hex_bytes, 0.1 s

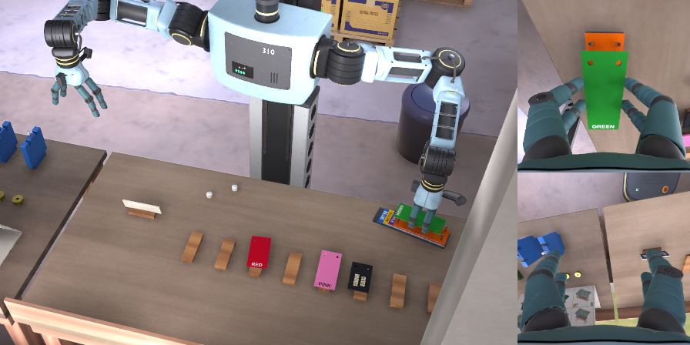R -486 1087 1327, 0 100 0, 92 0 -39, 112, tips 19 -66 131, 19 66 131, -19 66 131, -19 -66 131. L 450 1297 1094, 0 100 0, -47 0 -88, 51, tips 19 34 131, 19 -33 131, -19 -33 131, -19 34 131. Base. Camera 1352, 0 72 70, 100 0 0

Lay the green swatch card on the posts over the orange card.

80080080080080080000080080080080080080080080080080080080083F7FA809800800800926800800800800800800800800800800800800800800800
